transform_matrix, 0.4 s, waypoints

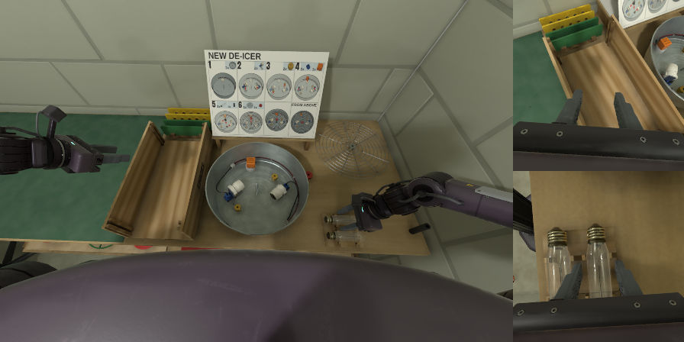R 326 -295 25, 0 37 -93, 100 0 0, 47. L 427 403 251, 56 -32 -77, -50 -87 0, 46. Base. Camera 121 2 688, 51 2 -86, 3 -100 0
right matrix: 0.000 1.000 0.000 0.326 0.927 0.000 0.374 -0.295 0.374 0.000 -0.927 0.025; gripper: 0.047
left matrix: 0.663 -0.500 0.557 0.427 -0.385 -0.866 -0.319 0.403 0.642 -0.003 -0.767 0.251; gripper: 0.046
base: 0.000 0.000 0.000

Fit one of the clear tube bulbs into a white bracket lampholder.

right matrix: 0.000 1.000 0.001 0.326 0.927 -0.001 0.375 -0.295 0.375 0.001 -0.927 0.025; gripper: 0.027
